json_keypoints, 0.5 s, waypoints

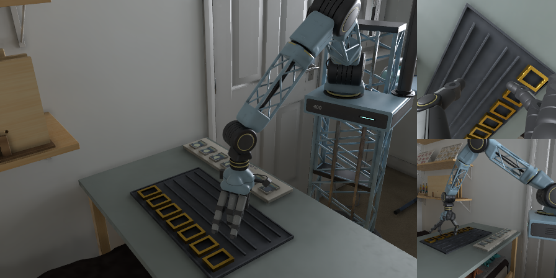R 762 -35 91, 1 0 -100, 97 25 1, 89, tips 0 -58 176, 30 124 157, 0 55 178, -30 124 157. Base. Camera 1634 594 882, -68 -59 -43, -64 77 -3
{"arm": {"points": [761.0, -34.2, 211.1, 709.4, -48.6, 90.7, 815.0, -20.7, 91.6], "thumb": [0.0, -57.6, 175.8], "index": [30.3, 124.4, 157.2], "middle": [0.0, 54.9, 178.4], "ring": [-30.3, 124.3, 156.9]}, "base": [0.0, 0.0, 0.000]}

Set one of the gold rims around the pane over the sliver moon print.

{"arm": {"points": [900.8, -6.3, 187.9, 848.4, 7.6, 67.5, 954.4, -21.7, 68.2], "thumb": [0.0, -58.0, 175.6], "index": [30.3, 124.6, 157.6], "middle": [0.0, 55.3, 178.4], "ring": [-30.3, 124.1, 157.1]}}
